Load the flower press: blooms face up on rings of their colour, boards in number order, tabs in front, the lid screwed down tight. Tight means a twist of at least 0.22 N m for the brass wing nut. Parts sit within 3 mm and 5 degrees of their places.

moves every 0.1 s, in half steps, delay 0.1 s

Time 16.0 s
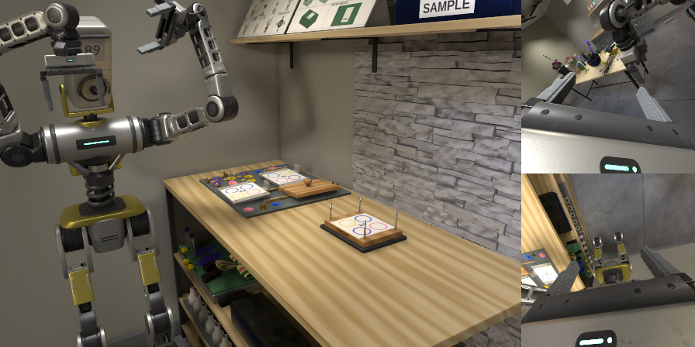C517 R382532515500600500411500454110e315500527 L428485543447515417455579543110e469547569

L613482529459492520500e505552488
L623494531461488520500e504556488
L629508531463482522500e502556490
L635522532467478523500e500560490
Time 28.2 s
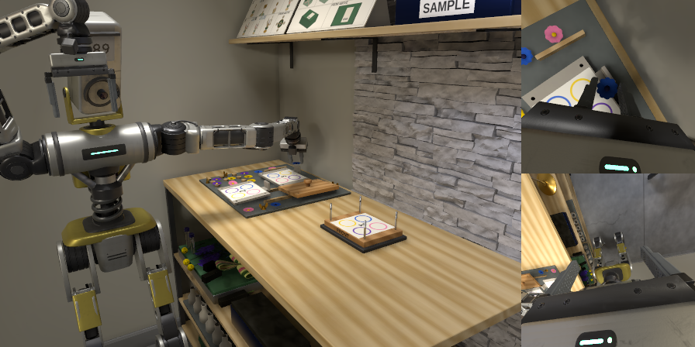C517 R404532477501600499412500453110e337500487 L540623687515587548596500471036e502572595

B556500495
B550500495
B539500496
B523500498
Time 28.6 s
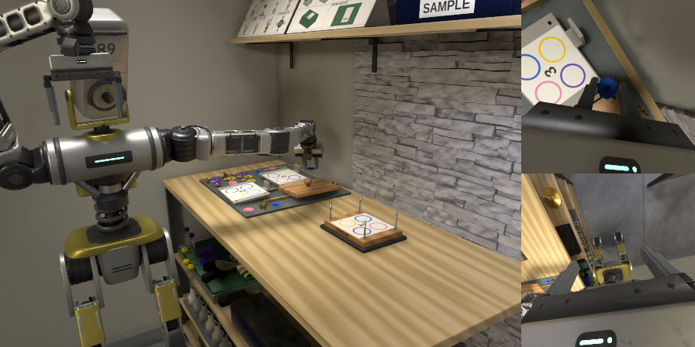C517 R414532456500600500411500454110e346500468 L552623665515586548595500470036e512572574

hold
hold
hold
hold
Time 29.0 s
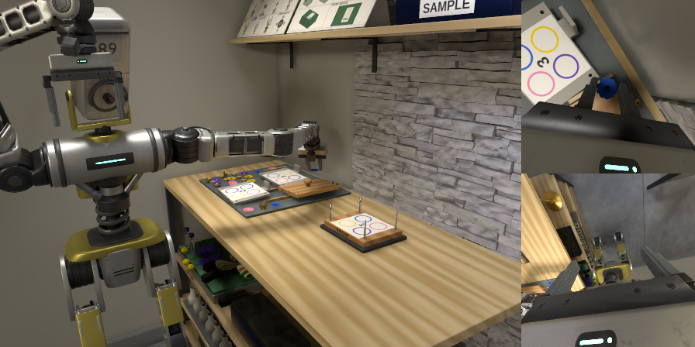C517 R414532456500600500411500454110e347500467 L553623664515587548595500470036e513572573

hold
hold
hold
L495474480
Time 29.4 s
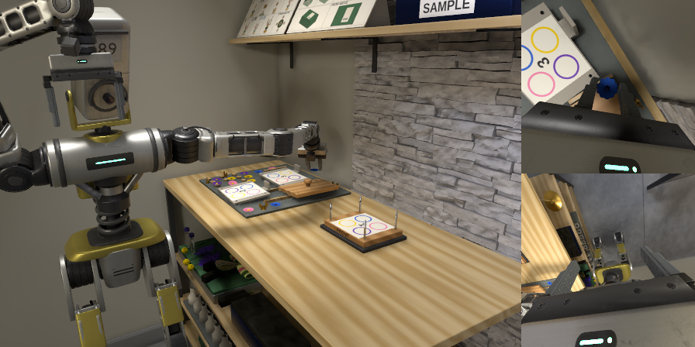C517 R414532456500600500411500454110e346500467 L553623664515587548595500470036e513572573

L494450454500502500500
L504452414500508500500
L515472383498514500500
L523488367498518502500
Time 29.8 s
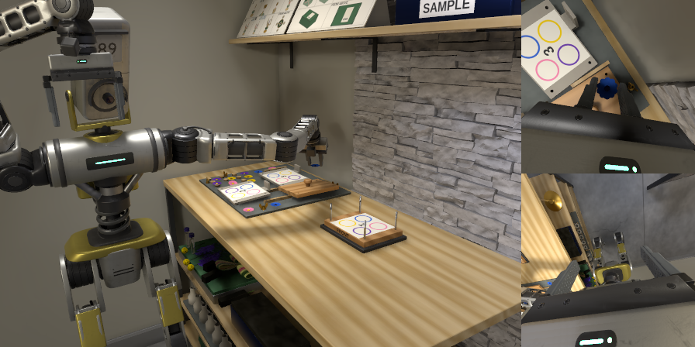C517 R414532456500600500411500454110e347500467 L554614647518587547593500464036e516574555

L522498365498520502500
L522502365498520502500
L524502365498518502500
L526502365498518500500
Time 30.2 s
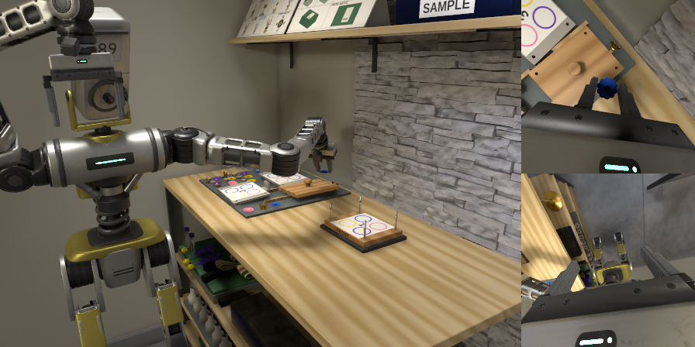C517 R414532456500600500411500454110e347500467 L559614618524587543587500452036e513577532

L524502365498520500500
L522502365500520500500
L524500365500518500500e454500416
L525500367500518500500
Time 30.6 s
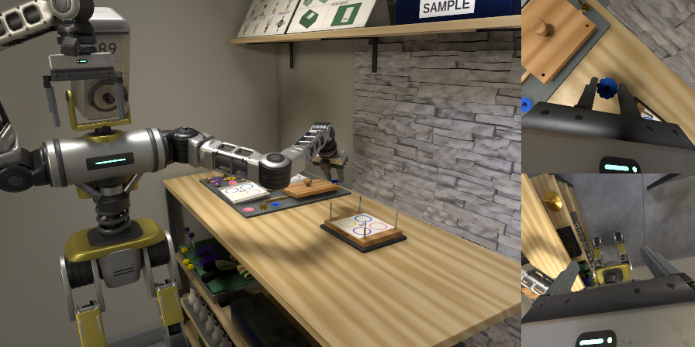C517 R414532455500600500411500454110e347500467 L564614589530587539580500439036e504579512

L525500369500518500500
L525504369500518500500
L527510377502518500500
L532532409502516500500
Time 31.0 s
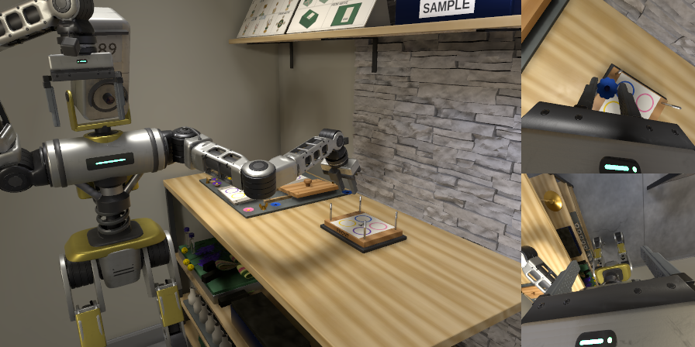C517 R414532455500600500411500454110e347500467 L570614562535587535571500429036e494581499

L538554446500512500500
L538572488
L535574517
L525556521
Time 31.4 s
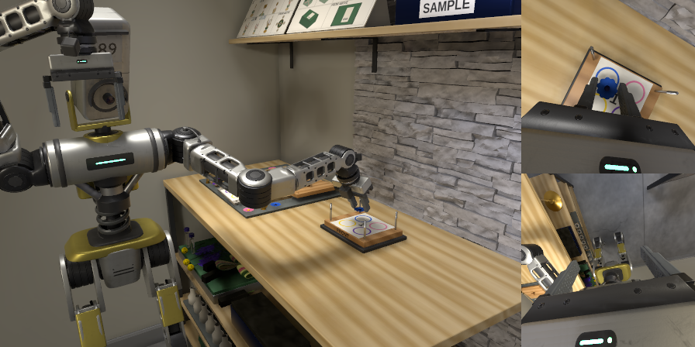C517 R414532455500600500411500454110e347500467 L577628556537587534567501426036e495587502

L515534513
L504514506
hold
hold
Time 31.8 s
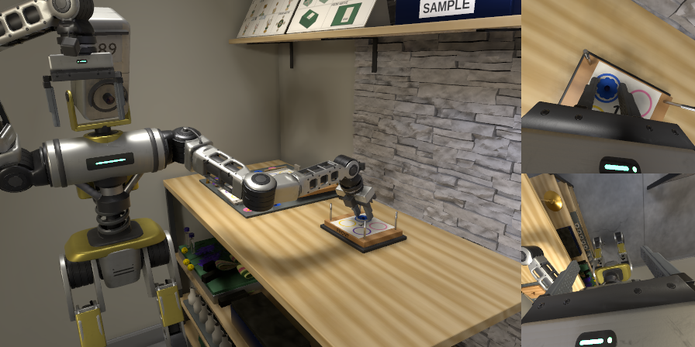C517 R414532455500600500411500454110e347500467 L579632558537587533567500426036e496589505

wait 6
L500500502
hold
hold
hold
hold
L500500502500500500511
hold
L500500500
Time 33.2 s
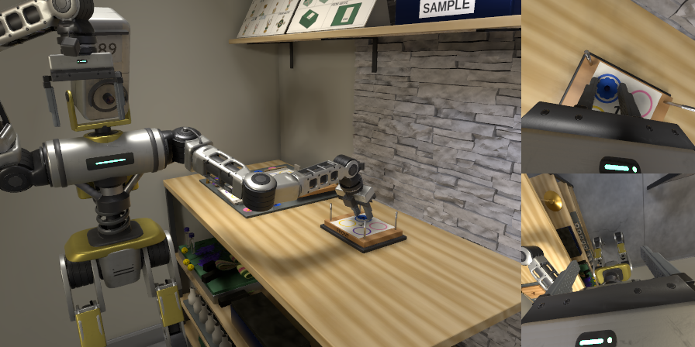C517 R414532455500600500411500454110e347500467 L579632559537587533567500426047e496589505

hold
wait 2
L487468487e489480480
L469436477500500500497e478466463
L447416484e472456455
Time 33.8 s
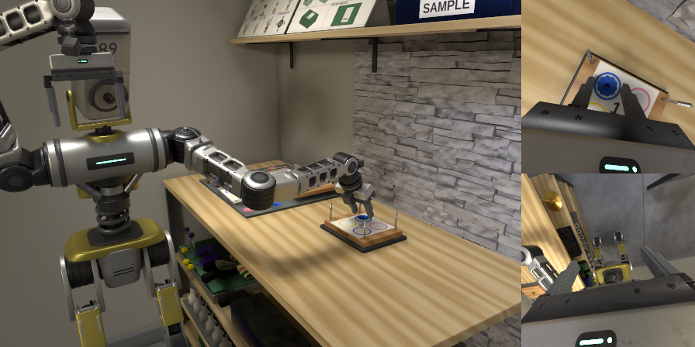C517 R414532456500600500411500454110e347500467 L576626556537587533567500426044e494585501

L428418505498500504500e474460463
L414446542494500506500e485470479
L403478576492500508500e502478496
L398496596492500510500
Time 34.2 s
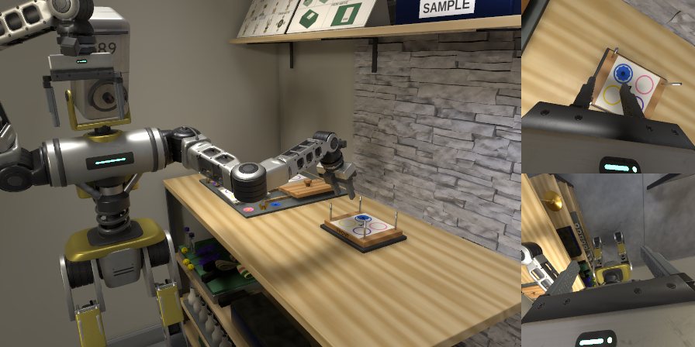C517 R414532455500600500411500454110e346500467 L559614564534589530567499426044e491579496

L398502600492498510500
L398506598490498510500
L398508598490500510500
L400510598492500510500
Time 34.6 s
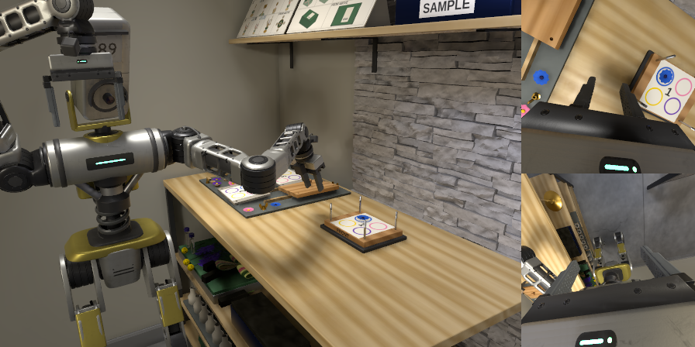C517 R414532455500600500411500454110e347500467 L537615585528593524567499426044e499575504

L400512598492500510500
L400510598492500510500
L400510598492500510500
L400510598492500510500
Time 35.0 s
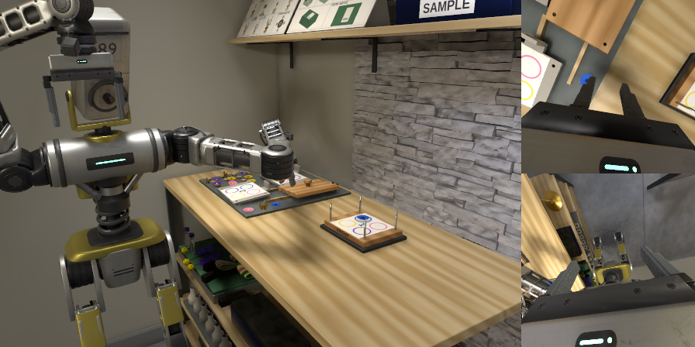C517 R414532455500600500411500454110e347500467 L515617605521596518567499426044e512573524

L400512596492500510500
L400510596492500510500
L400510598492500510500
L398510598492500510500
